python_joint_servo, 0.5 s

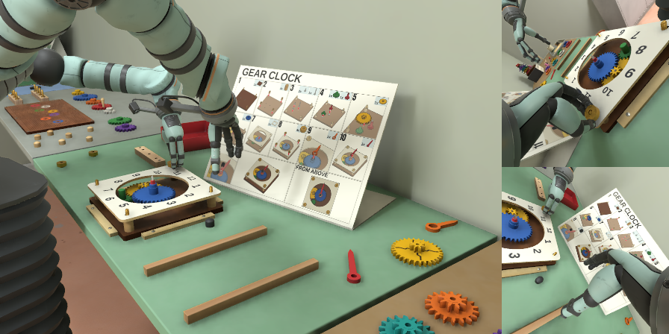R joints 36 119 -57 125 106 -21 5, 380 -409 151, 0 0 -100, 93 37 0, 81, tips 13 -8 104, 20 86 105, 5 86 105. L joints 79 7 -67 49 126 -76 -46, 479 -135 57, 0 -1 -100, 38 92 -1, 14, tips 8 -26 103, 21 -55 105, 5 -50 104. Torso joints 264. Base. Camera -226 -1012 461, 70 62 -36, 66 -75 -2
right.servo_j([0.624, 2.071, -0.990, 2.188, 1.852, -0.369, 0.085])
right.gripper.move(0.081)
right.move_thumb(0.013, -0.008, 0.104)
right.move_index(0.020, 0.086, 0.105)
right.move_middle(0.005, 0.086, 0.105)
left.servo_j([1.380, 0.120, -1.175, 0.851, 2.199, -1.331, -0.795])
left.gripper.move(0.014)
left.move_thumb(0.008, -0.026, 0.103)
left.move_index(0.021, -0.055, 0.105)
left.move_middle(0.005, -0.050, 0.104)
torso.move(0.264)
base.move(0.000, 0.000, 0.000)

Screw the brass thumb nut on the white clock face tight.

right.servo_j([0.624, 2.074, -0.990, 2.191, 1.850, -0.366, 0.086])
right.move_middle(0.005, 0.087, 0.105)
left.servo_j([1.379, 0.123, -1.176, 0.856, 2.201, -1.340, -0.794])
left.gripper.move(0.021)
left.move_thumb(0.012, -0.022, 0.103)
left.move_index(0.021, -0.059, 0.105)
left.move_middle(0.005, -0.054, 0.104)
